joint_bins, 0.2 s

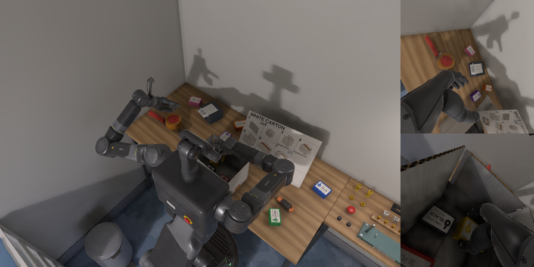R joints 80 6 -101 97 74 -48 7, 327 146 874, -1 -10 -99, 4 99 -10, 50, tips 14 15 124, 21 80 125, 4 80 125, -12 80 122, -27 85 109. L joints -42 61 75 126 93 -79 111, 337 432 1134, 59 -73 -36, -37 -64 68, 76, tips 15 -1 124, 21 -92 125, 4 -92 125, -12 -93 122, -27 -94 107. Torso joints 323. Base. Camera -384 -428 2273, 45 43 -78, 66 -75 -3

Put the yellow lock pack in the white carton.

119 127 123 120 122 134 124 94 129 128 128 128 128 128 128 128 128 128 128 128 128 128 128 128 128 128 128 128 128 128 201 128 128 128 128 128 128 128 128 128 128 128 128 128 128 128 128 128 128 128
